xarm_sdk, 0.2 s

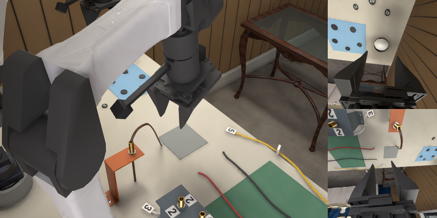R 291 -205 197, 22 11 -97, -24 97 6, 45. L 396 296 113, 5 1 -100, 4 100 1, 75. Camera -7 -577 649, 45 59 -67, 79 -61 -1
right.set_servo_cartesian([291.2, -204.5, 196.8, 176.4, 13.7, -167.1])
right.set_gripper_position(510)
left.set_servo_cartesian([396.3, 296.2, 113.3, 179.6, 2.7, 177.5])
left.set_gripper_position(850)

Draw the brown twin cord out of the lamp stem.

right.set_servo_cartesian([258.3, -178.9, 195.2, 176.7, 15.1, -162.4])
